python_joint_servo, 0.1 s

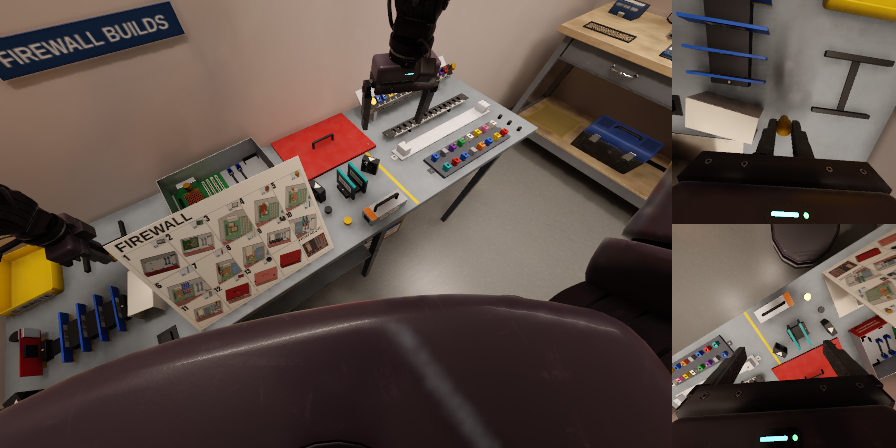R joints 135 28 -132 89 -74 39 142, 535 -203 339, 0 0 -100, 0 100 0, 110. L joints 94 77 -111 77 -73 5 28, 437 543 105, 0 0 -100, 89 46 0, 20. Torso joints 812. Base. Camera 121 -9 665, 48 -8 -87, -17 -99 0
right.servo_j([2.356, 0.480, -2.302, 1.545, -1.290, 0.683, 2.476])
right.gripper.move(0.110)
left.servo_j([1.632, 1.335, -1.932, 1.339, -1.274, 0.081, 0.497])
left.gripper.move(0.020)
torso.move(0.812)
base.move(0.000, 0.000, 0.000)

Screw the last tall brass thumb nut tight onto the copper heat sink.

right.servo_j([2.353, 0.479, -2.302, 1.542, -1.290, 0.683, 2.474])
left.servo_j([1.751, 1.335, -1.957, 1.365, -1.368, 0.083, 0.558])
left.gripper.move(0.010)
